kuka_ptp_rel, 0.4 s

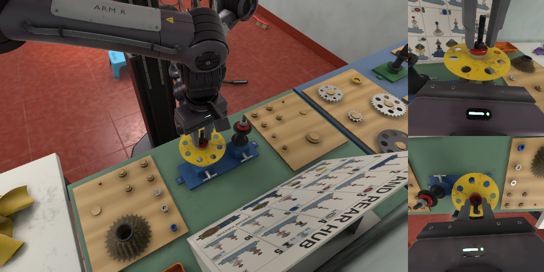R joints 75 20 -100 91 -75 -15 158, 425 -41 163, 0 0 -100, 6 -100 0, 26. L joints 6 13 -83 74 61 -6 29, 423 -38 99, 94 -25 -21, -26 -97 0, 24. Torso joints 900. Base. Camera 746 -216 653, -53 30 -80, 49 87 0

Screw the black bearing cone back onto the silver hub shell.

R: PTP_REL {A1 5.83, A2 0.24, A3 -1.85, A4 3.62, A5 -0.59, A6 4.69, A7 1.52}
L: PTP_REL {A1 0.01, A2 0.05, A3 -0.01, A4 0.14, A5 0.02, A6 -0.05, A7 -0.07}
L: GRIP(0.2)
